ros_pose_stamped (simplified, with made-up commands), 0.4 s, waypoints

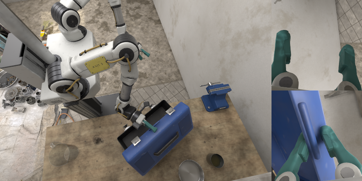R 389 -421 307, 69 -73 1, 0 1 100, 10. L 455 91 198, 61 -46 -64, -51 38 -77, 72. Camera 315 -476 949, 4 39 -92, 98 -19 -4
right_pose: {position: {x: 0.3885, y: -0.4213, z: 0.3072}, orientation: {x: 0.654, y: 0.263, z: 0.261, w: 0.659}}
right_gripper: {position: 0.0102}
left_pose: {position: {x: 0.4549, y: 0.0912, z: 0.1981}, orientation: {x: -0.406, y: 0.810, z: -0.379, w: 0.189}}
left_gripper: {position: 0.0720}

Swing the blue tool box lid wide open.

right_pose: {position: {x: 0.3999, y: -0.4422, z: 0.3179}, orientation: {x: 0.659, y: 0.266, z: 0.262, w: 0.653}}
right_gripper: {position: 0.0000}
left_pose: {position: {x: 0.4540, y: 0.0926, z: 0.1983}, orientation: {x: -0.406, y: 0.810, z: -0.379, w: 0.189}}
